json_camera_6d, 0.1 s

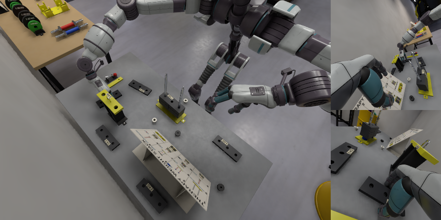R -385 -83 1027, -3 51 86, 64 67 -37, 70, tips 21 13 153, 29 103 155, 6 103 155. L 223 -9 587, -33 44 84, 94 26 23, 66, tips 21 -15 153, 30 -101 155, 5 -101 154. Base. Camera 881, 3 -50 -87
{"right": {"position": [-0.385, -0.083, 1.027], "rotation": [0.767, -0.538, 0.349, 0.641, 0.671, -0.373], "gripper": 0.070, "thumb": [0.021, 0.013, 0.153], "index": [0.029, 0.103, 0.155], "middle": [0.006, 0.103, 0.155]}, "left": {"position": [0.223, -0.009, 0.587], "rotation": [0.116, -0.862, 0.494, 0.937, 0.260, 0.234], "gripper": 0.066, "thumb": [0.021, -0.015, 0.153], "index": [0.030, -0.101, 0.155], "middle": [0.005, -0.101, 0.154]}, "base": [0.000, 0.000, 0.000]}

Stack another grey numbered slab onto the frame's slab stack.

{"right": {"position": [-0.385, -0.082, 1.029], "rotation": [0.767, -0.539, 0.348, 0.641, 0.669, -0.377], "gripper": 0.055, "thumb": [0.022, 0.022, 0.153], "index": [0.029, 0.095, 0.155], "middle": [0.006, 0.094, 0.155]}, "left": {"position": [0.222, -0.009, 0.587], "rotation": [0.116, -0.862, 0.494, 0.937, 0.260, 0.234], "gripper": 0.066, "thumb": [0.021, -0.015, 0.153], "index": [0.030, -0.101, 0.155], "middle": [0.005, -0.101, 0.154]}, "base": [0.000, 0.000, 0.000]}
